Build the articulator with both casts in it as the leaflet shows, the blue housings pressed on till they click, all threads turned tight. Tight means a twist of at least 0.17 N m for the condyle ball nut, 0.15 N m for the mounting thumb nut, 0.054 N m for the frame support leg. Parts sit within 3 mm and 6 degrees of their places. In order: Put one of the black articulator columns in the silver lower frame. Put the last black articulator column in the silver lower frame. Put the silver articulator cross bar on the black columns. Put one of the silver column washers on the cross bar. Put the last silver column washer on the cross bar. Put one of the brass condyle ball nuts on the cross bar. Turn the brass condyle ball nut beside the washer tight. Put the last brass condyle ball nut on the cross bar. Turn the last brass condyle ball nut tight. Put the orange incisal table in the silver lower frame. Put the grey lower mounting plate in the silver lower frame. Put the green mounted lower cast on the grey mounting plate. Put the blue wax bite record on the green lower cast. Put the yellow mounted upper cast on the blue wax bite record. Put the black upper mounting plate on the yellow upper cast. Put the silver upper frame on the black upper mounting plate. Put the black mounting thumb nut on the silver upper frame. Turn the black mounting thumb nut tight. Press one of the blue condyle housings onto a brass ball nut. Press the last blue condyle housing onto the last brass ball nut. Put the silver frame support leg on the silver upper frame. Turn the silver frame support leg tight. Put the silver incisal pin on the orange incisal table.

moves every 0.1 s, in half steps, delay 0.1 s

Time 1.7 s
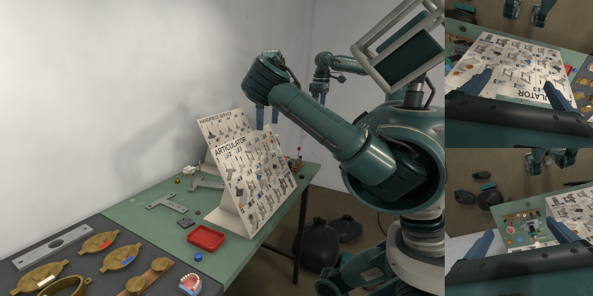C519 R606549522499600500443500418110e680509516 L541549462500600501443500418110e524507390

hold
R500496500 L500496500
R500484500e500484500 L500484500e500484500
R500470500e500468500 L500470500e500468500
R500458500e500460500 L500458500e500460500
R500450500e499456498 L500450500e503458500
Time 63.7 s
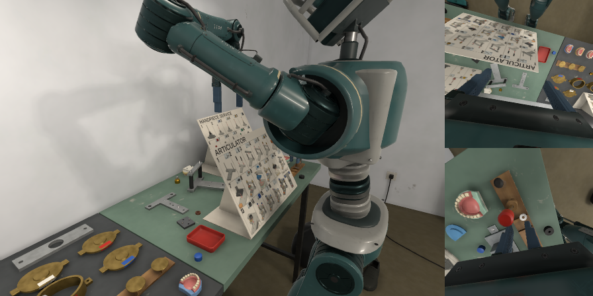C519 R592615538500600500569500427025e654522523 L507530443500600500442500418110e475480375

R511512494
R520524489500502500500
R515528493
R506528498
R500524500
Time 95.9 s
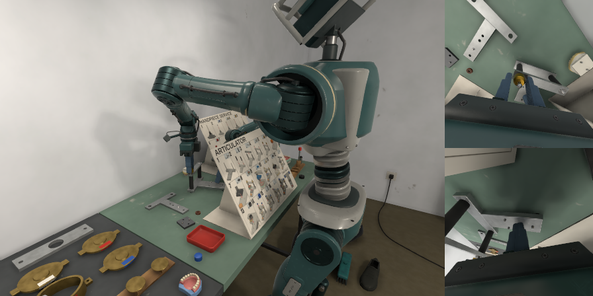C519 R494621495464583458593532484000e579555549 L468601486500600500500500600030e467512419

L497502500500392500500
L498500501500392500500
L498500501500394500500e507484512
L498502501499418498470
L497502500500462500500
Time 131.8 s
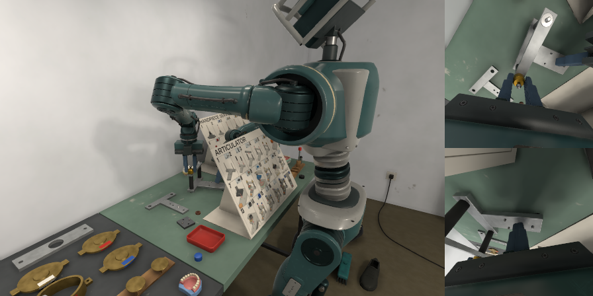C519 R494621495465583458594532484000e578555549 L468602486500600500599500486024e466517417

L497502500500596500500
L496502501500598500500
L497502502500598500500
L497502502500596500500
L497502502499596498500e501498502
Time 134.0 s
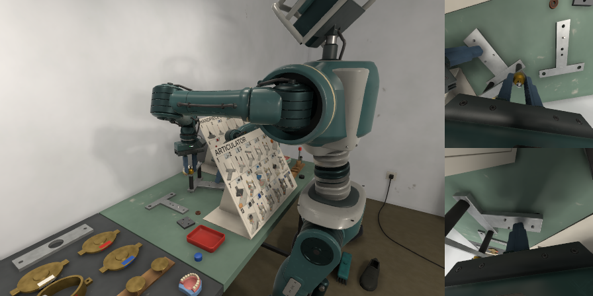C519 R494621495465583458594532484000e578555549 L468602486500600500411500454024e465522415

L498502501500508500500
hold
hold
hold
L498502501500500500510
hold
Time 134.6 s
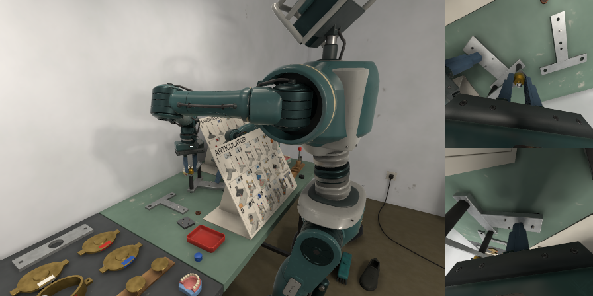C519 R494621495465583458594532484000e578555549 L468602486500600500407500464023e465522415

hold
hold
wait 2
R500496500 L498482501
R503474500502496499538 L498462501
R511440507502478499500 L502450499499494496500e499468496
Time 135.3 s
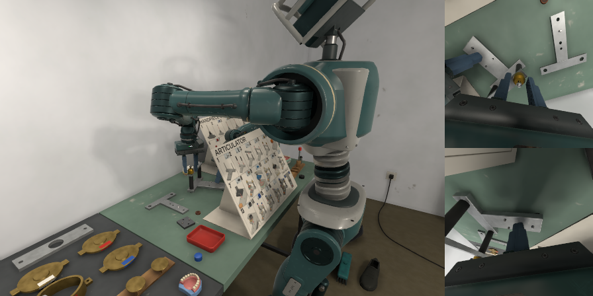C519 R495621495466584458594531485000e578554549 L468601486500600500407500464033e465521415

R524420514506454498500 L509450498499482493467
R540418524510426497500 L520460497499456486500
R552420533513402494500 L533474494497432477500
R556426538515392496500 L541486493502416470500
R555434540513390500500 L543496496508408468500
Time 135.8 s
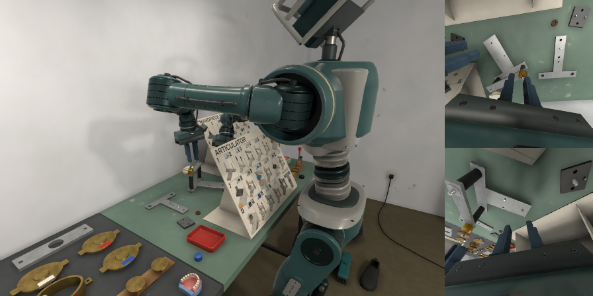C519 R504599501497589454584527547038e574540553 L473588485514599502429511430010e464517410

R555440543512390503500 L543506499513404469500e487514439
R552444546512392506500 L541518500518404471500e489512432
R545454544511402507500 L533534499521414478500
R540460540508410507500 L527546502520422484500
R537462540506410508500 L522560503520432487500
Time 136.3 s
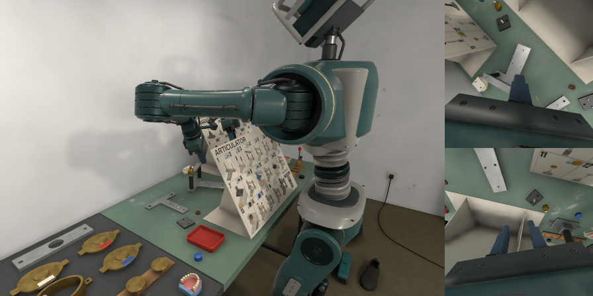C519 R517585511526594476514521597038e571531553 L483592485524591533504533406000e461520396

R538462544506402511500e521448514 L518580501518446491500
R539464546503394513500e536444520 L514584499513464494500
R539466543498392514500 L507566499506482498500
R538470541494392512500 L501540502
R537474540492392509500 L500518500
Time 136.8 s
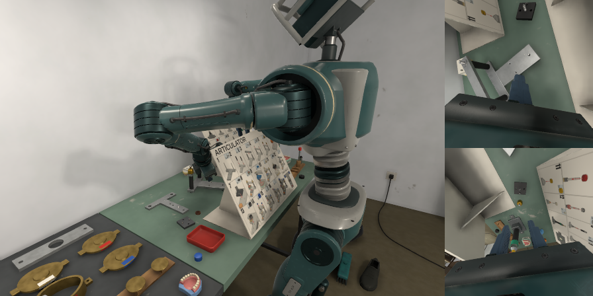C519 R528575522521598505426513566038e580520558 L487611485513584553545543422000e462531392

R538480539489390509500
R539488536486390508500
R537500534485394504500
R537512534486394501500e588504501
R535536528486400498500
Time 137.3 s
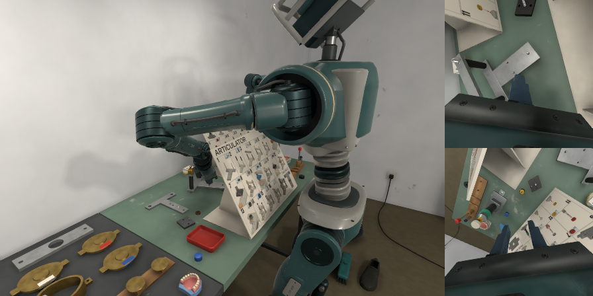C519 R539571534501600507409504459038e608520561 L487614485513584553545543422000e462533392

R530568522488420497500
R520594515490446497500
R509610508497474500500
R501616502500492500500
R499614498
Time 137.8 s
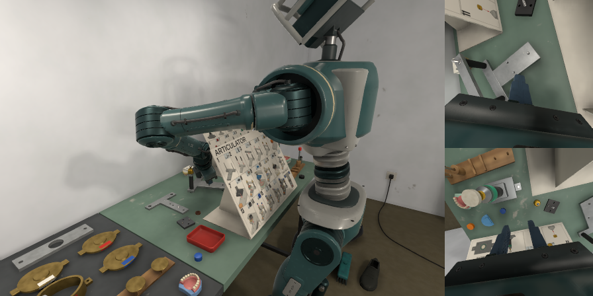C519 R545594538500600500443500418038e615529560 L487614485513584553545543422000e462533392

R499598498
R502570499
R500542500
R500520500
R500508500
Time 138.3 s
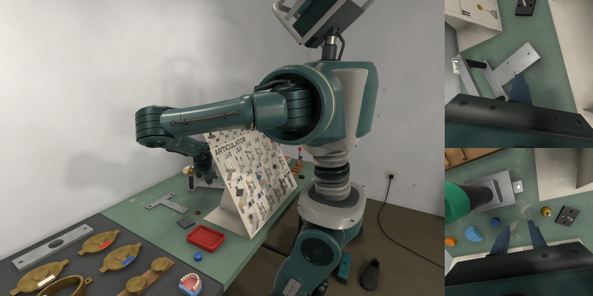C519 R545614538500600500443500418038e612535560 L487614485513584553545543422000e462533392

hold
hold
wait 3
L500498500
hold
hold
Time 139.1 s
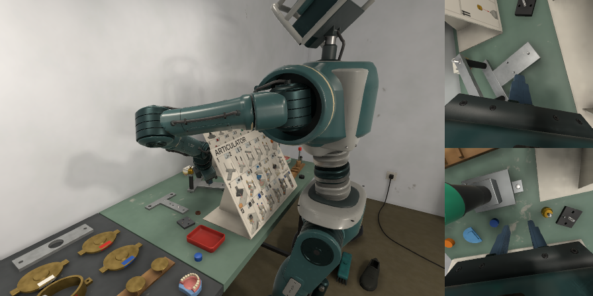C519 R545615538500600500443500418038e612535560 L487613485513584553545543422000e462532392

hold
R500480500
R500460500
R500444500
R500432500
R500412500
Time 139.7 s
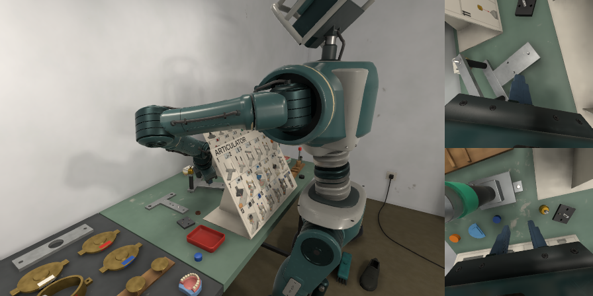C519 R545607538500600500443500418038e614533560 L487613485513584553545543422000e462532392

R500394500500502500500
R499386498500510500500
R498386497502524499500e498462504
R494402492503552500500e488464504
R490422487504580502500
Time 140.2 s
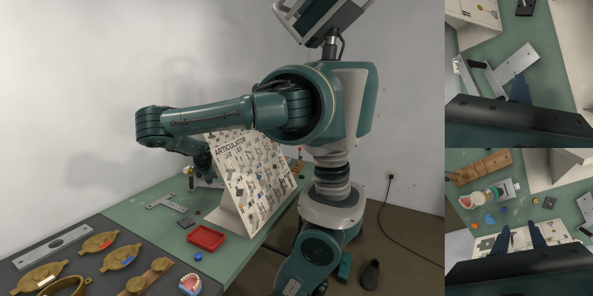C519 R545575537499600501432500427038e615522561 L487613485513584553545543422000e462532392

R488448484504598502500
R486474483505604503500
R488496484507606502500
R488508484506608501500e464494500
R489520483506608501500
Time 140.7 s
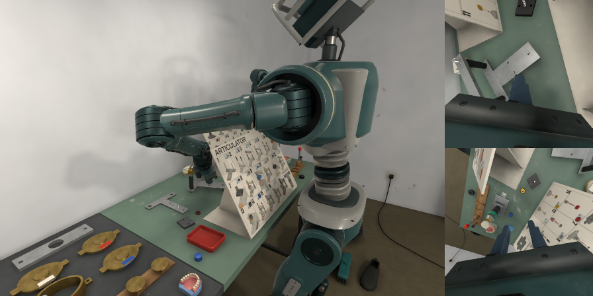C519 R541566533501600505401500513038e607519561 L487613485513584553545543422000e462532392

R489530483507606499500
R491540482505606496500
R489548480503606498500
R489562480503608498500
R489574480503606498500e473526496
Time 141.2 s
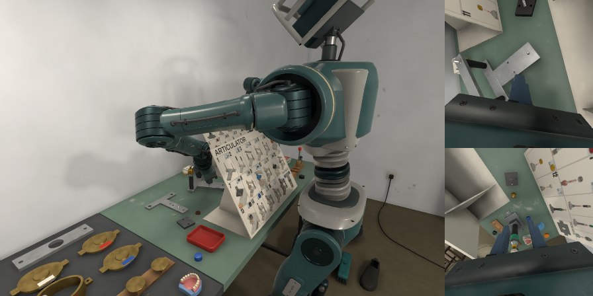C519 R538577528510599504460500592038e598524561 L487613485513584553545543422000e462532392

R488592482503596498500
R489606483500584497500
R493610488499556498500
R498606494500528500500
R500580497
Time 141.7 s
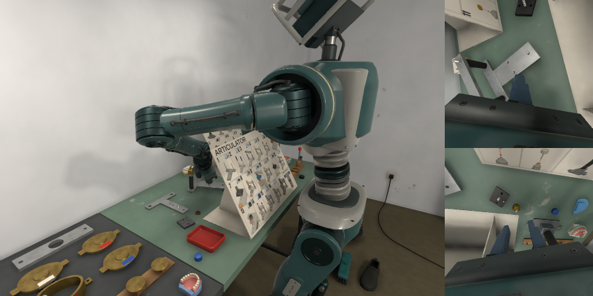C519 R536602524514599496530500595038e594534560 L487613485513584553545543422000e462532392

R499550498
R500524500
R500510500
hold
R500502500
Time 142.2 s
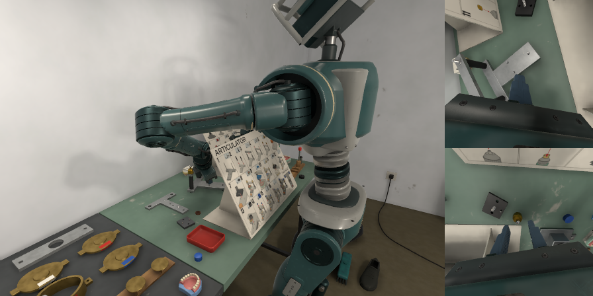C519 R536615524514599495534500594038e592540558 L487613485513584553545543422000e462532392

hold
R500500500
hold
hold
R502508496
R502520493500502500500
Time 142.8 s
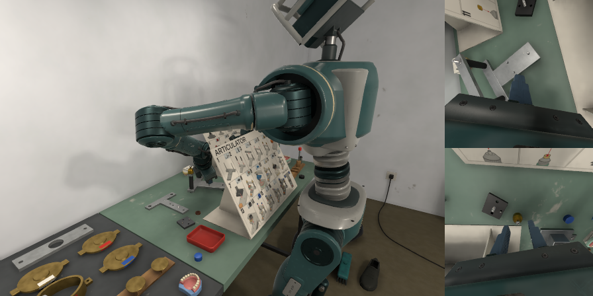C519 R536615524513599495533500594038e593540558 L487613485513584553545543422000e462532392

R502538496
R502550499
R500540500
R500524500
R500510500
